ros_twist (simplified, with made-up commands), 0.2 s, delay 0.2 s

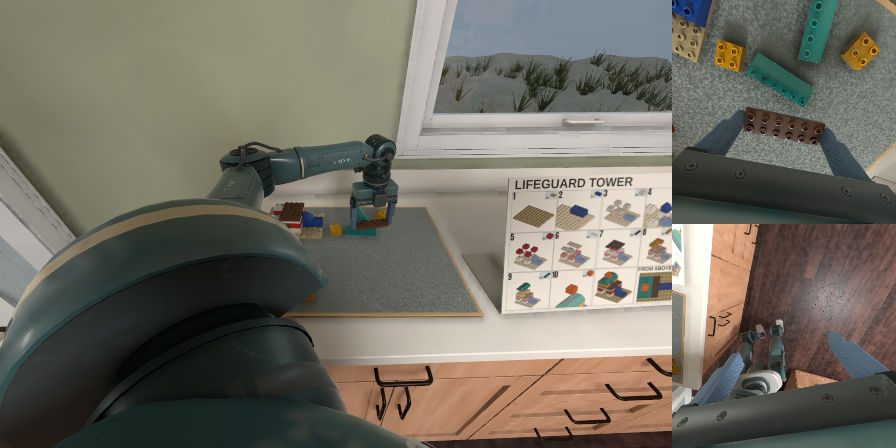R 384 -272 465, 0 0 -100, 0 -100 0, 110. L 466 493 79, -1 0 -100, 95 -33 -1, 95. Base. Head 57 37. Camera 76 73 498, 43 67 -60, 84 -54 0

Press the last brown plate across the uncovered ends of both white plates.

right_twist: {linear: {x: 0.000, y: 0.000, z: 0.000}, angular: {x: 0.00, y: 0.00, z: 0.00}}
right_gripper: {position: 0.110}
left_twist: {linear: {x: -0.139, y: 0.153, z: 0.004}, angular: {x: 0.01, y: -0.02, z: -1.28}}
left_gripper: {position: 0.085}
cmd_vel: {linear: {x: 0.000, y: 0.000}, angular: {z: 0.00}}
head: {pan: 0.00, tilt: 0.00}
